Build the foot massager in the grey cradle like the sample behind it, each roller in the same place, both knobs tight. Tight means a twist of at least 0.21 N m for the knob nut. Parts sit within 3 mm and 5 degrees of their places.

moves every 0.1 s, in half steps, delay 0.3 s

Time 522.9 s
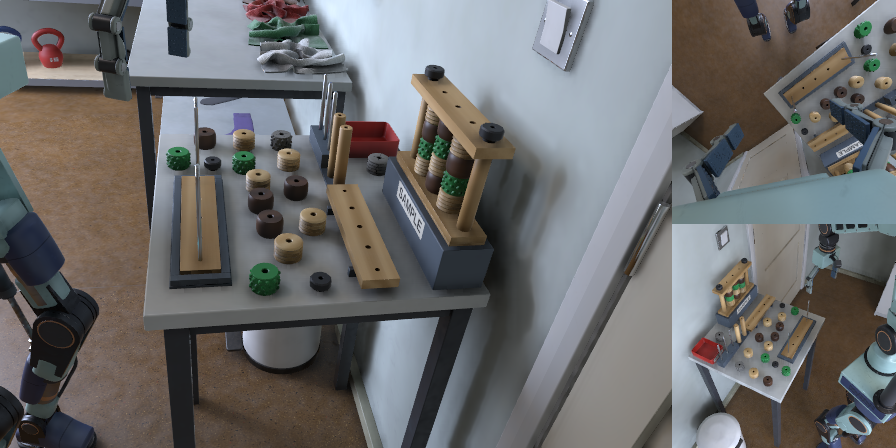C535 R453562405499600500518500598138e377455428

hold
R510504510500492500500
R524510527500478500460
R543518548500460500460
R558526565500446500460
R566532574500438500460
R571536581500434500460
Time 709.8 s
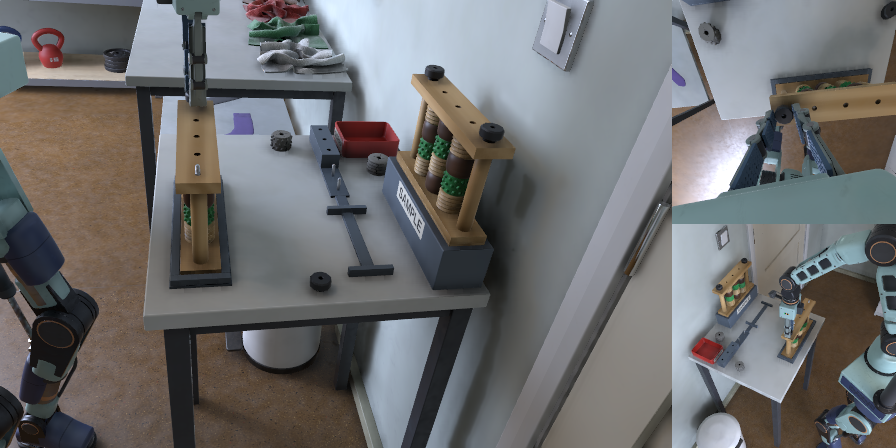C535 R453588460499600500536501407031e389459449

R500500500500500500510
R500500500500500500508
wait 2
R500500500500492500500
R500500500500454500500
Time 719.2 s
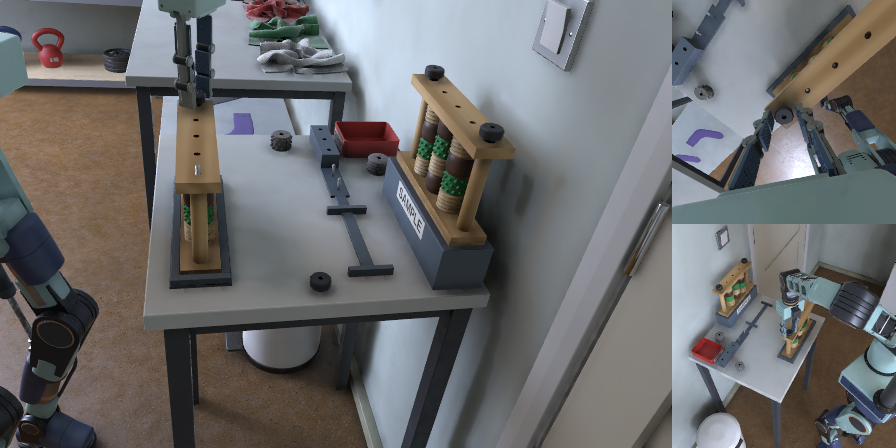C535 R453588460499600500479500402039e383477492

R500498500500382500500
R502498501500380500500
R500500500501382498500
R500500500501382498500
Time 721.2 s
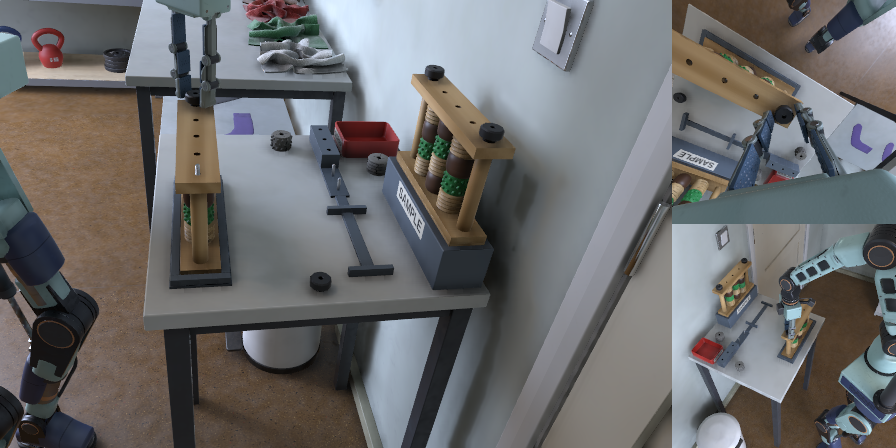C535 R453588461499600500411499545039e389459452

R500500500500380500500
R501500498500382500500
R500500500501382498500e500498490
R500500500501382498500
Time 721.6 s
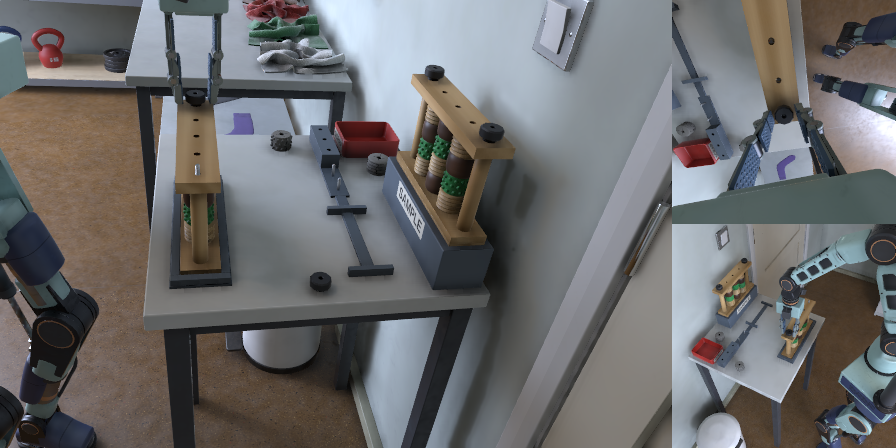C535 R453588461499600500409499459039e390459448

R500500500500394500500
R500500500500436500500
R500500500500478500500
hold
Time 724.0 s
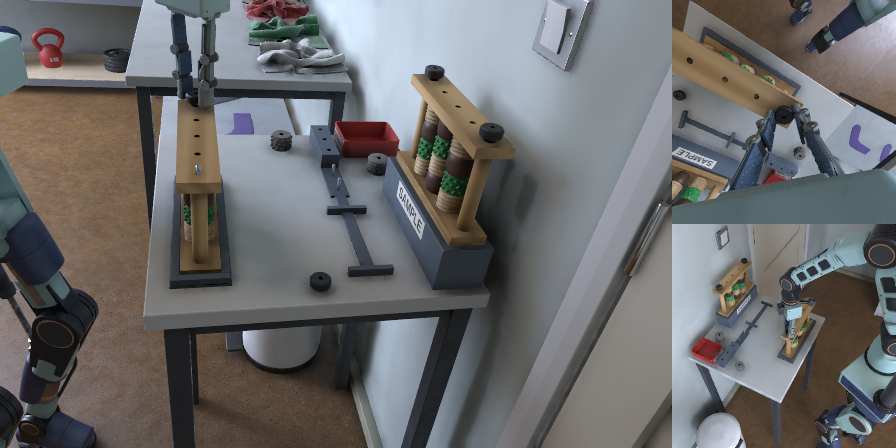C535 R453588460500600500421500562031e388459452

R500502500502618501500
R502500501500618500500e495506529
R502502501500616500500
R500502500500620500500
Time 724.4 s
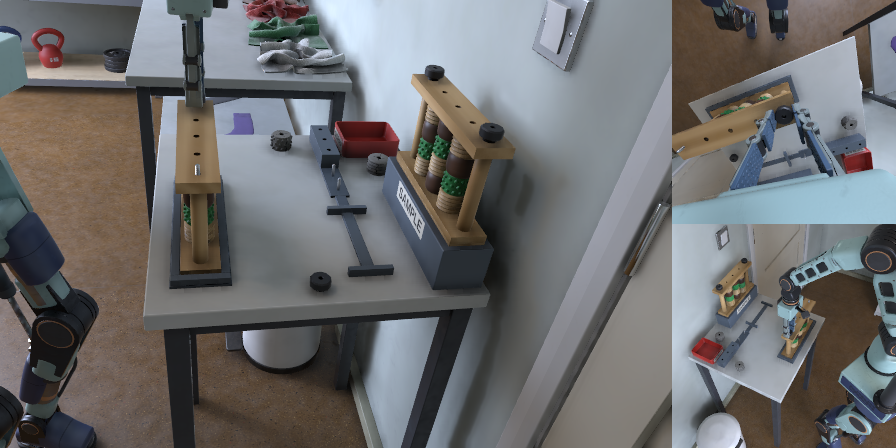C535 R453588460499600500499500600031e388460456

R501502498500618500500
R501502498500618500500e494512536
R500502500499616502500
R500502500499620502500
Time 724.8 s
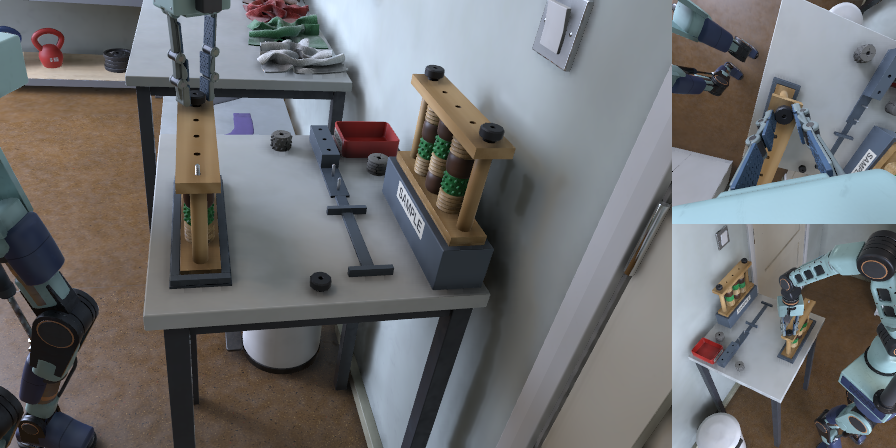C535 R453588460499600500578500563031e386461462

R500502500499620502500
R498502499499620502500e495522550
R500502500499618502500
R500502500499618502500
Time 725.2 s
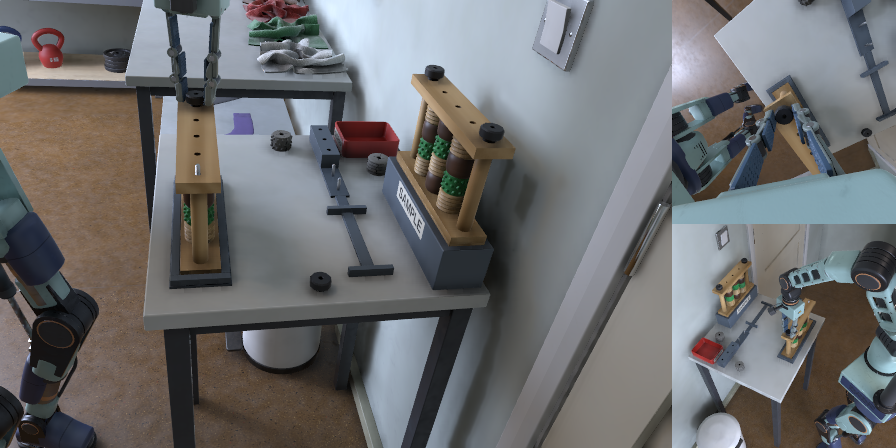C535 R453588461500600500598500480031e385463470

R500502500500620503500
R500502500500618503500e498540560
R500502500499618502500
R498502499499608502500e496560574
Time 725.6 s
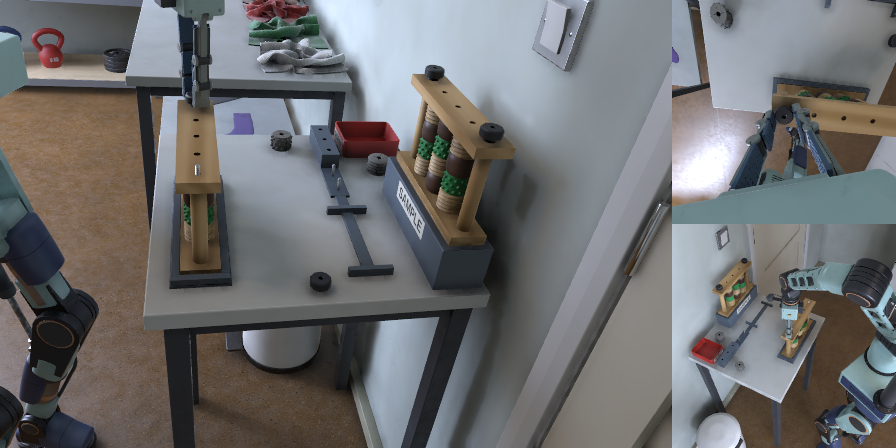C535 R453588460500600500546500411031e384468481

R500502500500566500500
hold
hold
R500502500500498500510
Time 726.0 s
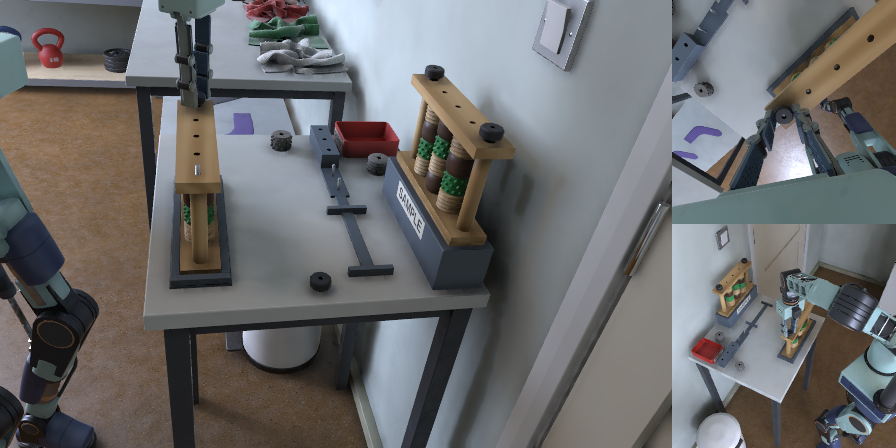C535 R453588460499600501468500405031e383478494

R500502500500500500508
hold
hold
hold
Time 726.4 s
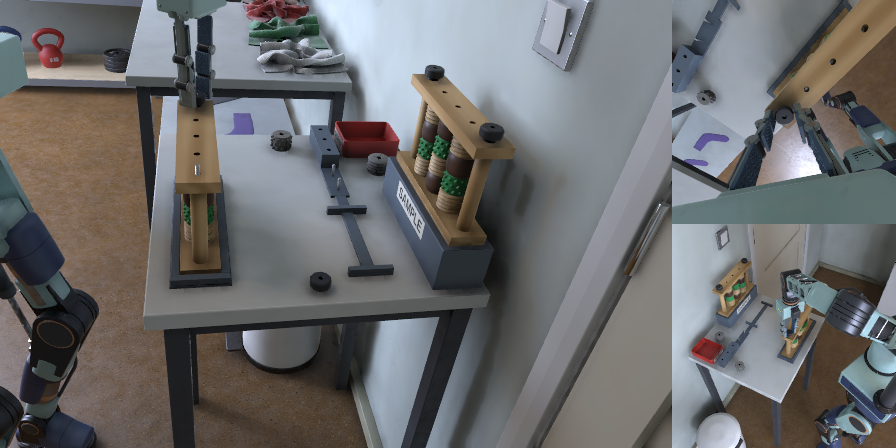C535 R453588460500600501464501407039e383480496

R500500500500468500500
R500500500500420500500e500474472
R500500500500390500500
R500500500500384500500
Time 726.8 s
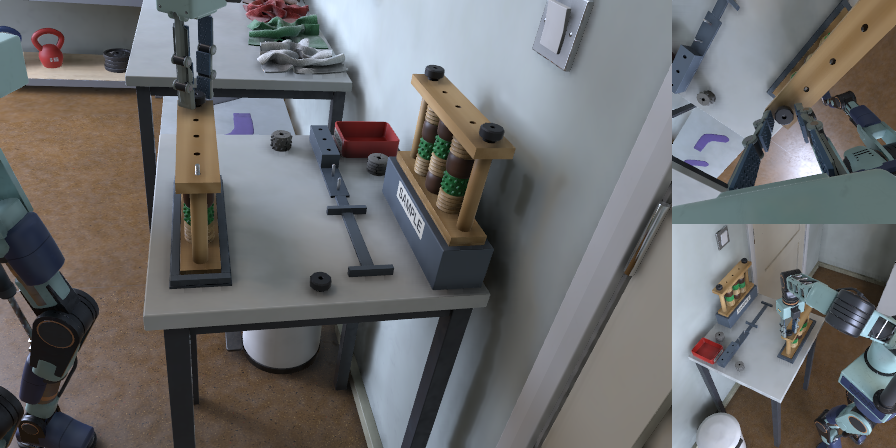C535 R453589460499600501466500406039e383480496

R500498500501382498500
R500498500501382498500
R500500500500382497500
R500500500498382499500
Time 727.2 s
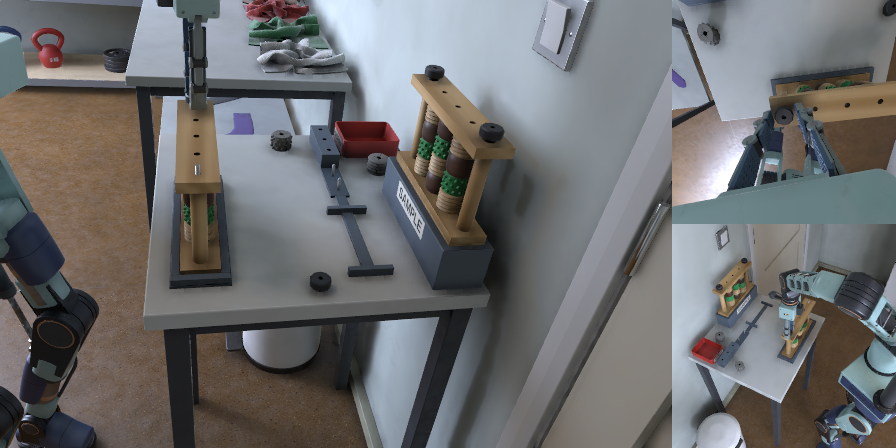C535 R453589460499600500545501411039e384473488

R500500500500382500500e507478457
R500500500500382500500
R500500500500382500500
R500498500500380500500
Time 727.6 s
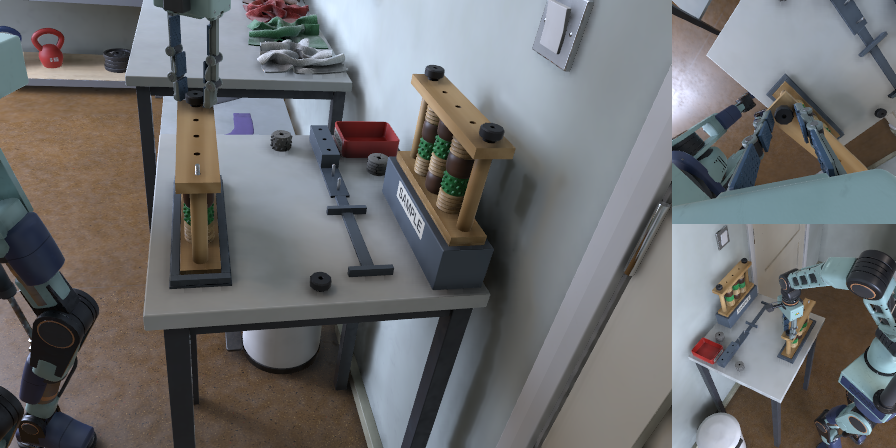C535 R453588460499600500598500479039e384466475

R500498500501382498500
R500500500501384498500e505492471
R498500499500382500500
R500500500500382500500
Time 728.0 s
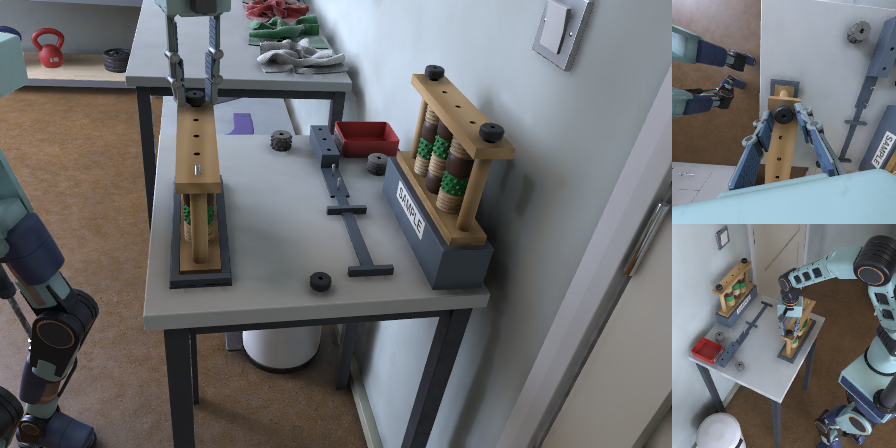C535 R453588461500600500577501563039e386462466

R501500498500382500500
R500500500500384500500
R499500502500382500500
R500500500500380500500
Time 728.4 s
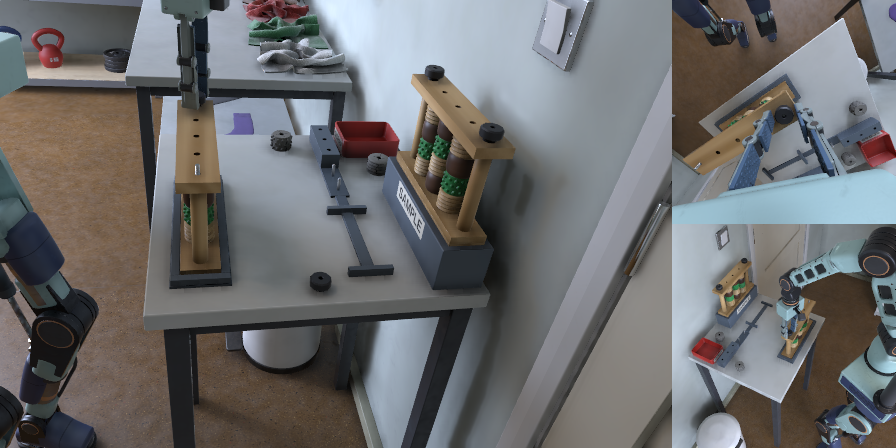C535 R453588460500600500500500600039e387460459

R500500500500382500500e504498485
R500500500500382500500
R500500500500382500500
R501498498501382498500
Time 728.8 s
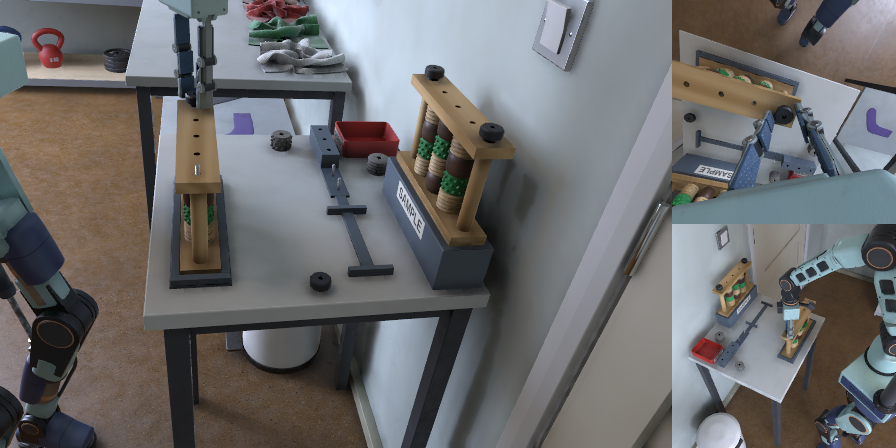C535 R453588460499600500422499562039e388459454

R500500500501384498500
R500500500500380500500
R500500500500382500500e503500490
R500500500500380500500
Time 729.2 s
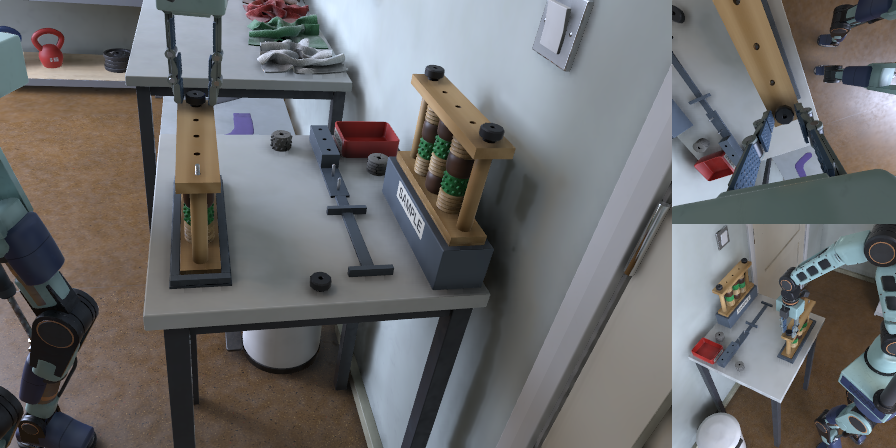C535 R453588460500600500402500478039e389459450

R500500500500382500500
R500500500501382498500
R500500500501414498500
R500500500500460500500
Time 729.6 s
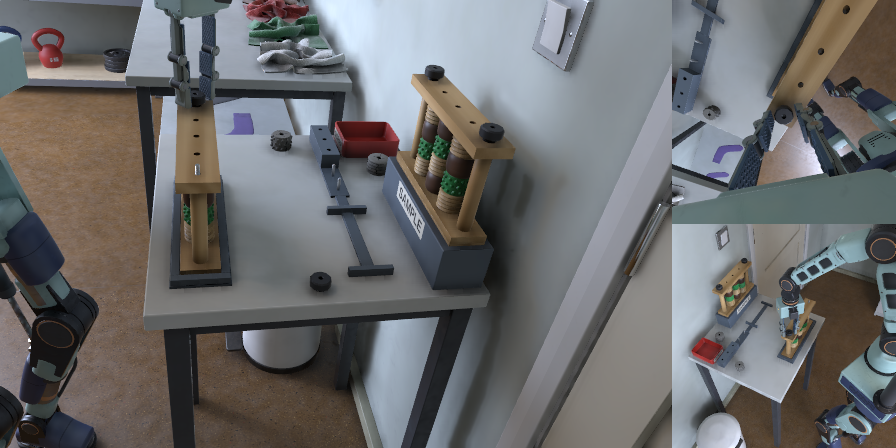C535 R453588461499600500456500410039e390459447

hold
R500500500
R498500499500502500481
hold
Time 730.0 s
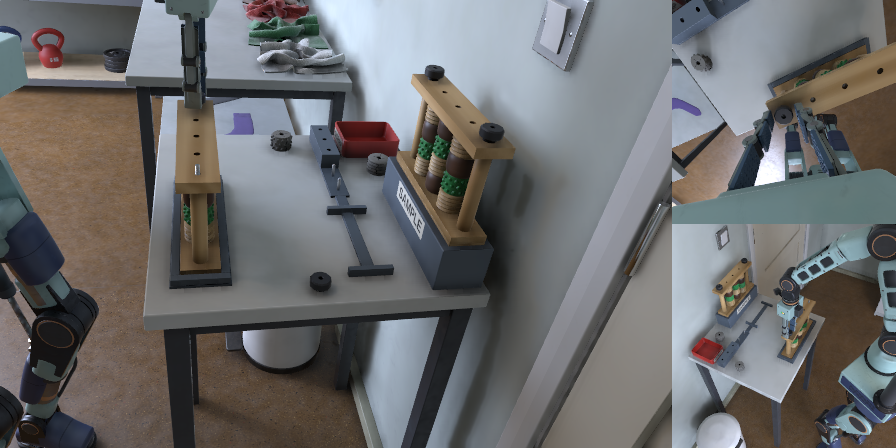C535 R453588460499600500506500400039e391459444

hold
hold
hold
R500500500500528500500
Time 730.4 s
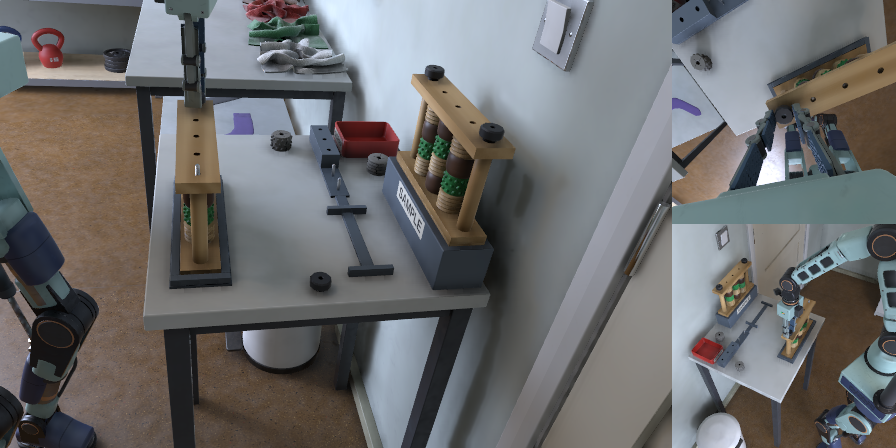C535 R453588460499600500505500400031e391459444

R500500500500574500500
R500500500500604500500
R500500500500608500500e495500519
R500500500500612500500
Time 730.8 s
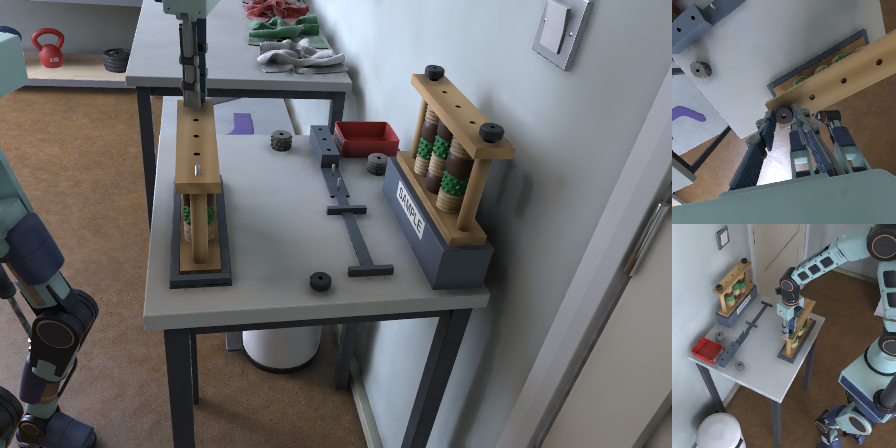C535 R453588460499600500489500401031e391459444

R500500500500610500500
R500500500500612500500
R500500500499614502500
R500500500500612503500
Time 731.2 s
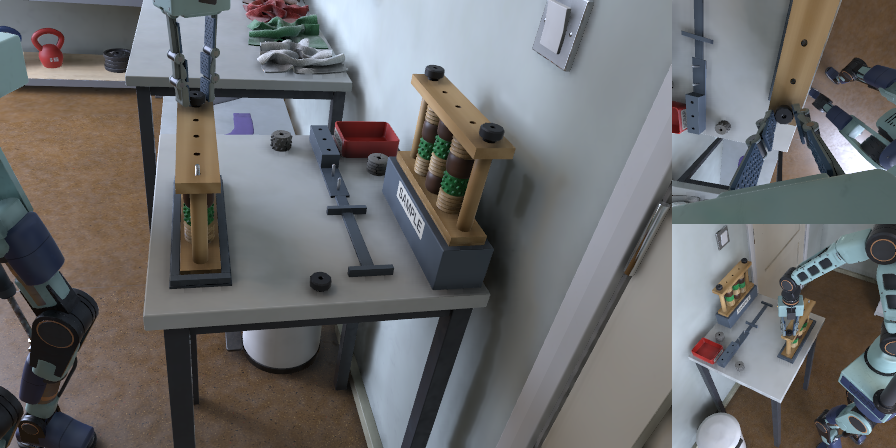C535 R453588460500600500420500440031e390459448

R500500500502610501500e495504522
R500500500499612502500
R500500500499612502500
R500500500502610501500
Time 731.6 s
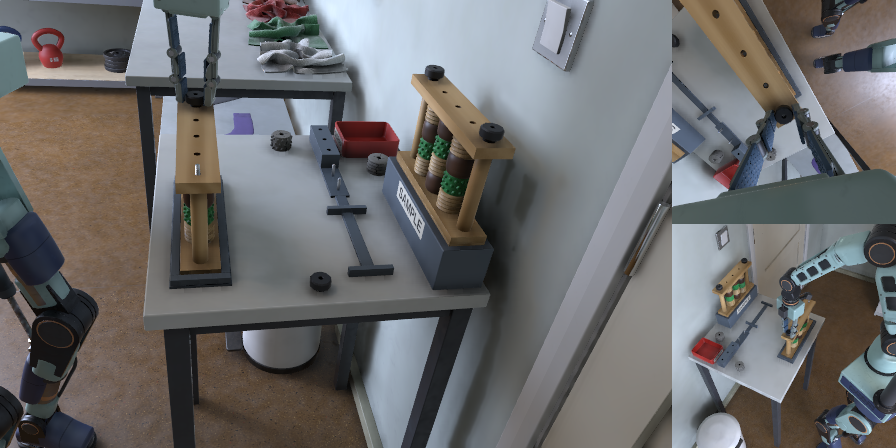C535 R453588460500600500402500520031e389459451

R500500500502610501500
R500500500502610501500
R500500500502610501500e497506526
R500500500502612501500
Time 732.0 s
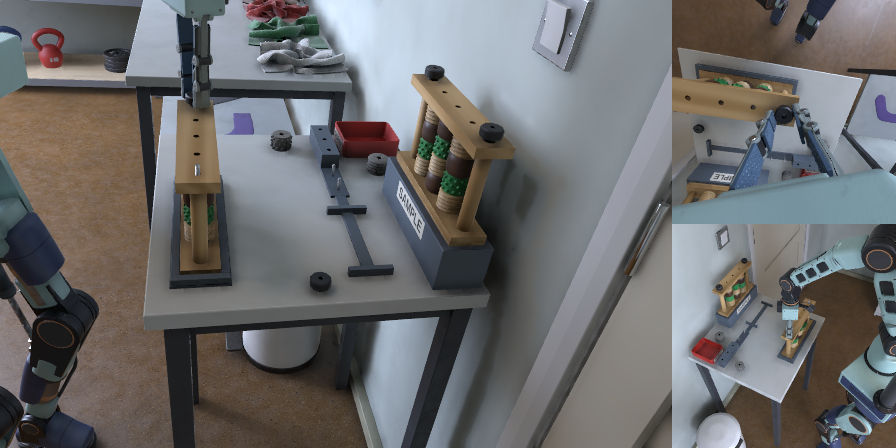C535 R453588460500600500449500586031e388459455

R500500500502612501500
R500500500502610501500
R500500500500610500500
R500500500500610500500e494510536
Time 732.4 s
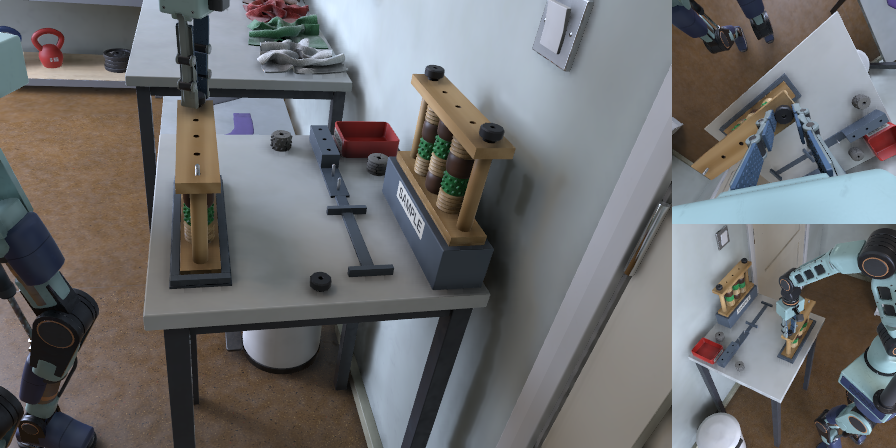C535 R453588460499600500530500596031e387461460

R500500500500610500500
R500500500500612500500
R500500500499612502500
R500500500499612502500
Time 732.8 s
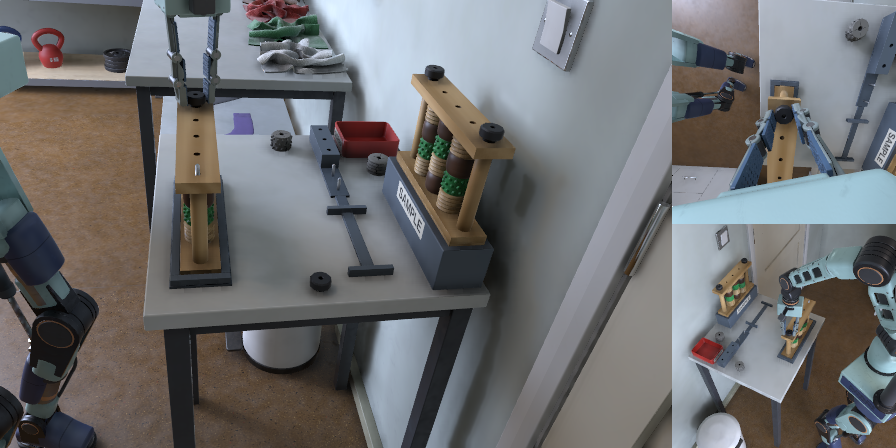C535 R453588460499600500590500543031e386462467

R500500500499612502500e494526552
R500500500499608502500
R500500500499610502500
R500502500499610502500
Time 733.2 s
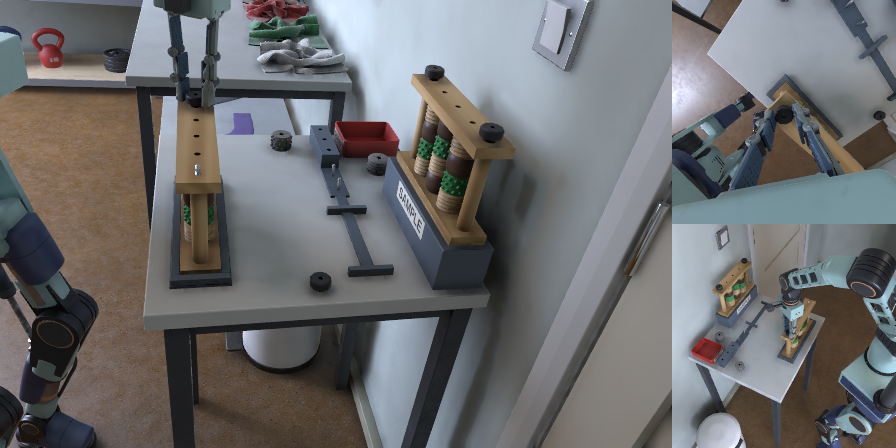C535 R453588460500600500592501461031e385465475

R500502500502612501500
R500500500502592501500
R500500500500480500500
hold
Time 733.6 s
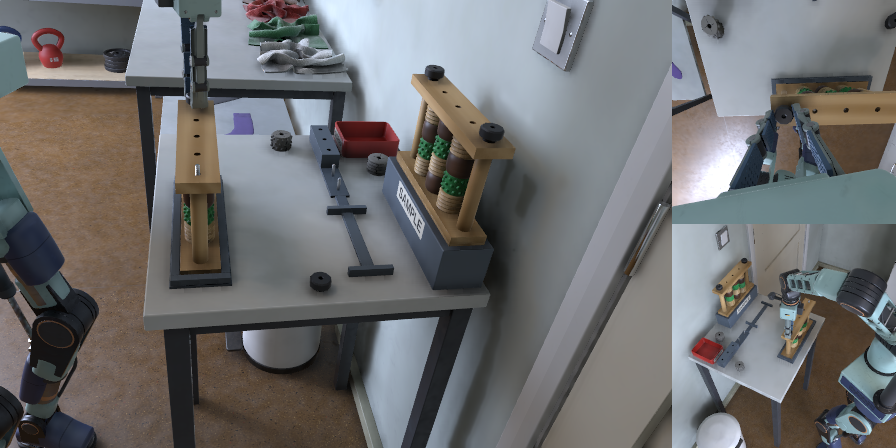C535 R453589460500600500533500406031e383472486

hold
hold
hold
R500500500500530500500
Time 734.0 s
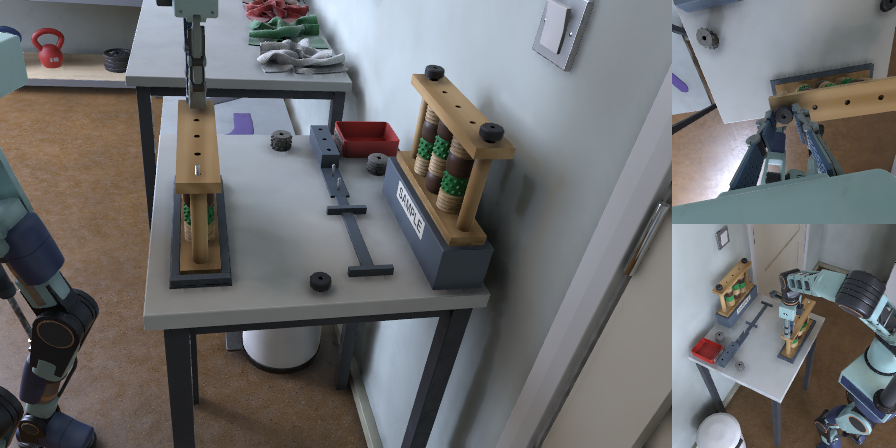C535 R453589460499600501531501405030e384472487

R500500500500554500500
R500500500500542500500
hold
hold
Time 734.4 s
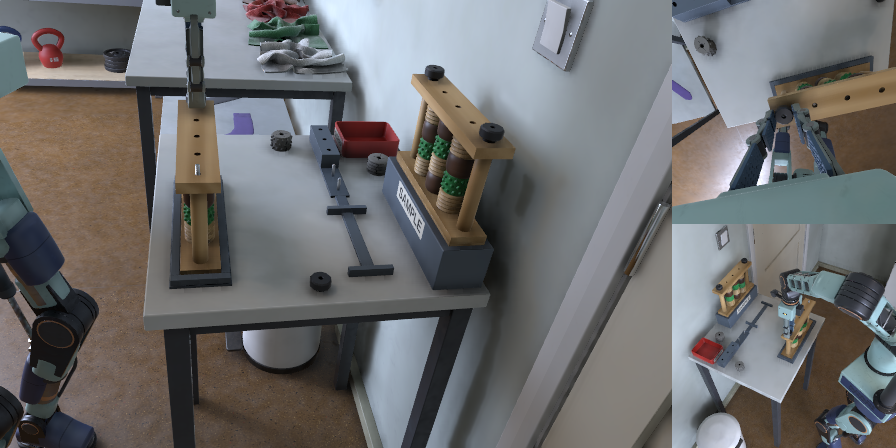C535 R453589460500600501518501402030e383473488

R500500500500502500510
R500496500
R501478498500500500500
R504458495500494500500
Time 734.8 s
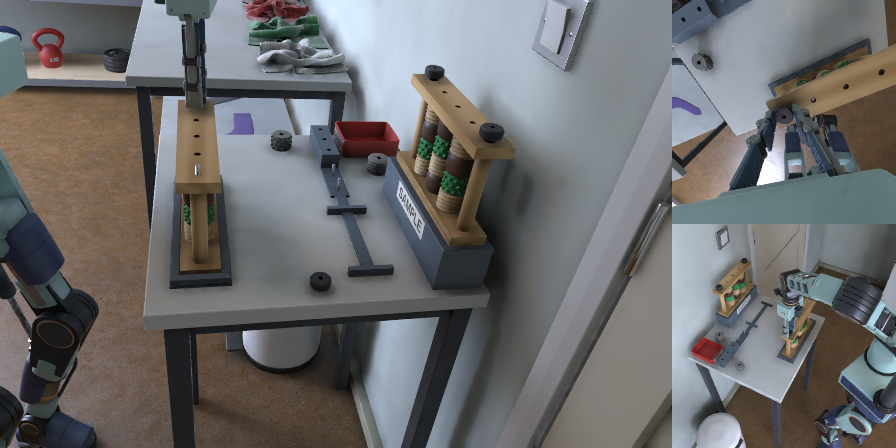C535 R453589460500600501506501400030e383475490

R517456483500474500500
R532468467500452500500
R552488449499428502500e551492459
R563504435498408499503e572500453
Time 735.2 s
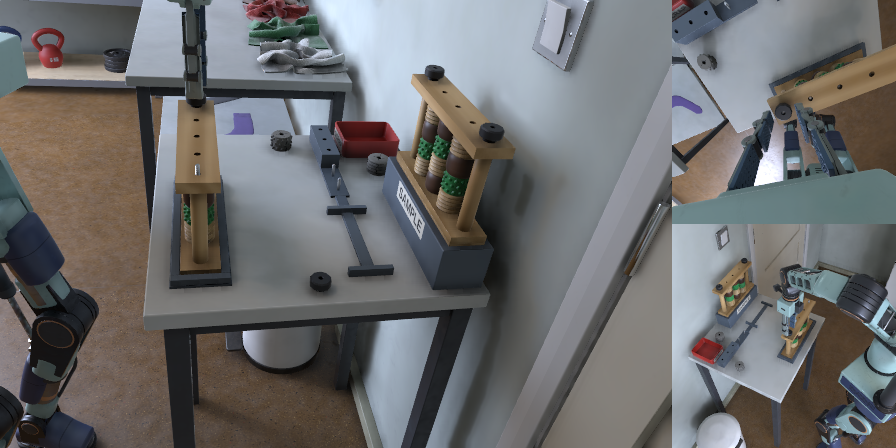C535 R454582460500600501510501400040e381473489

R568518432498400499500
R571524429500396500500
R569530430500398500500
R569536430500398497500
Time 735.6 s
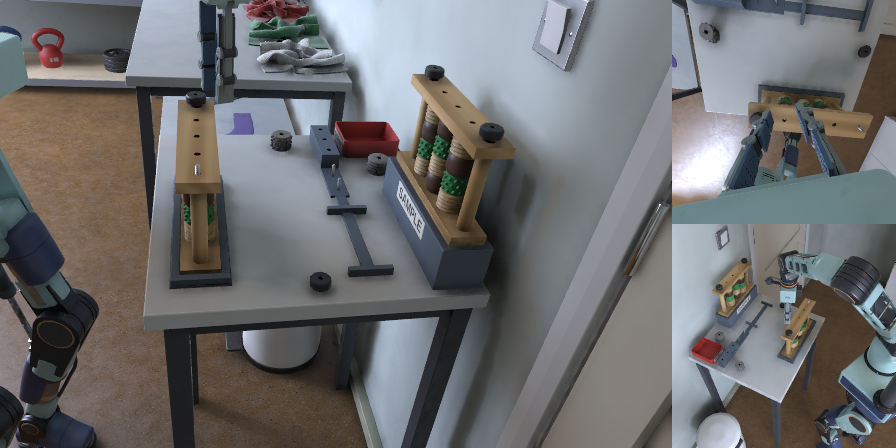C535 R465581448499600500563500422043e391471480

R568542432501398496500
R567546430500398497500e573538441
R567552430500402497500e572546443
R564558436500406497500
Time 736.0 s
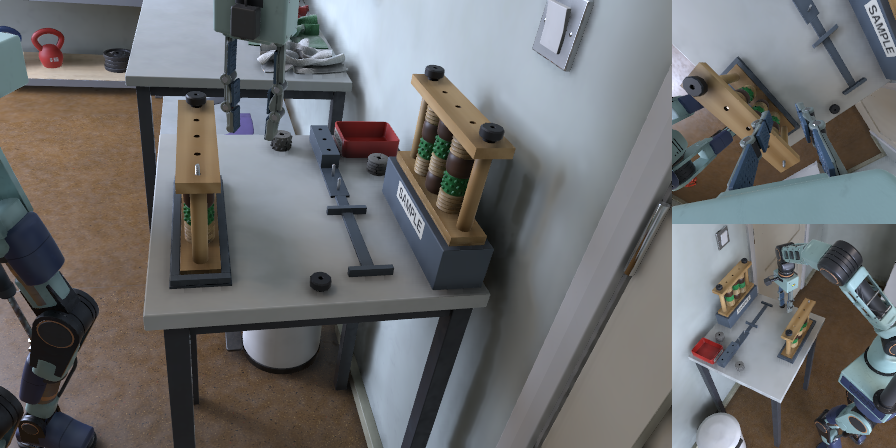C535 R480588433499600500599501488043e409475467

R560566438500410497500
R558570441498414499500
R555572444498418499500
R552572449500422497500
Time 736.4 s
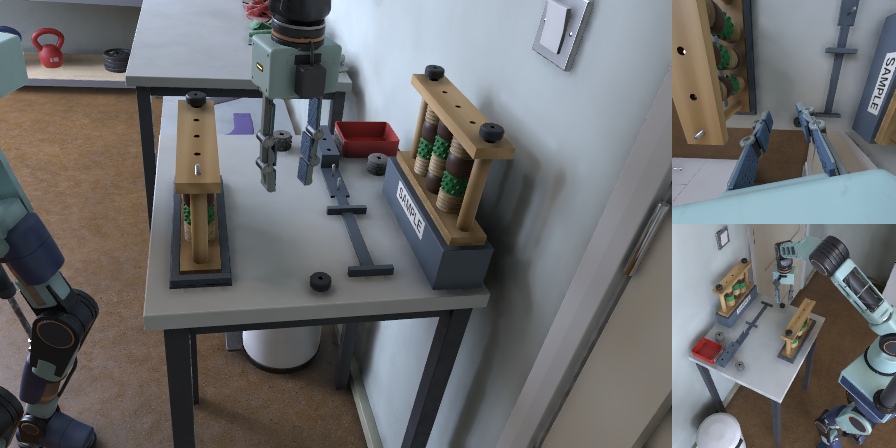C535 R494600418499600500582501558043e425484454

R539560462500442497500
R524544476500462497500
R512526489498480499500
R504512495
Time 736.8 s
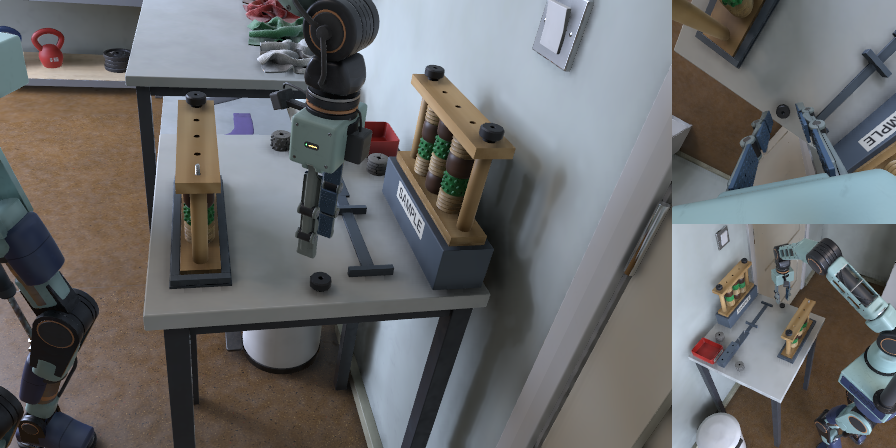C535 R506615407499600500536500593043e437498439

hold
hold
R500500500
hold
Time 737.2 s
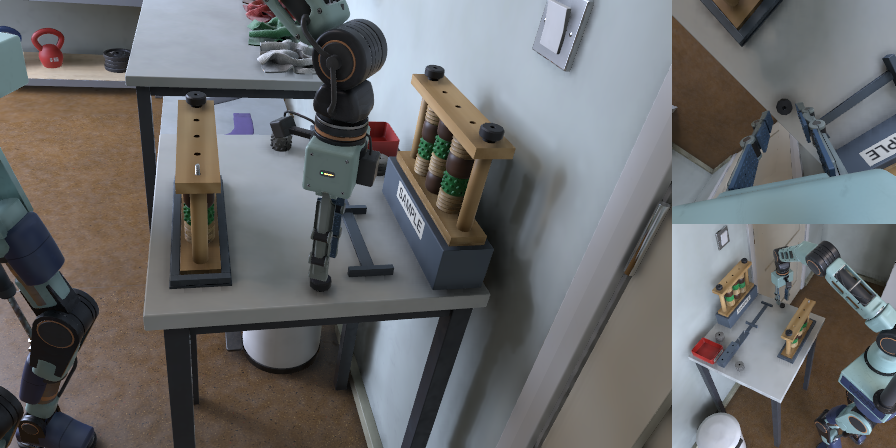C535 R508620404499600500524501597043e440504435

hold
R499518502
R496536502
R497544500
R500534500
R500520500
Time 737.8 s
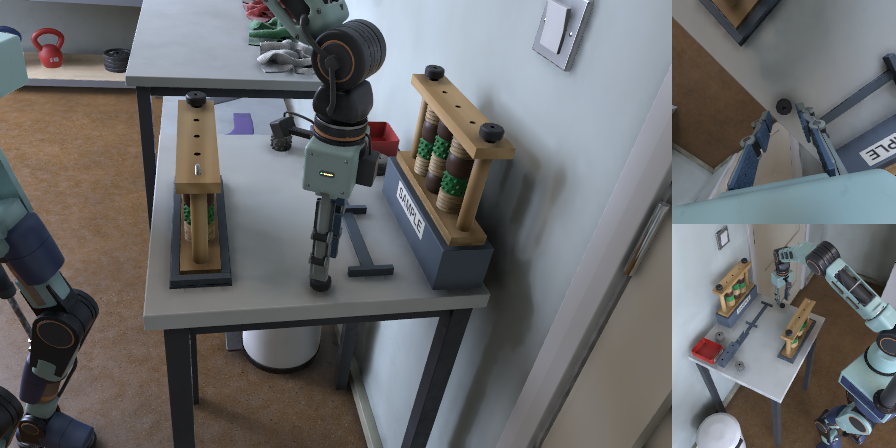C535 R508620404500600499524501597043e440505435

hold
hold
R500500500501500498476
hold
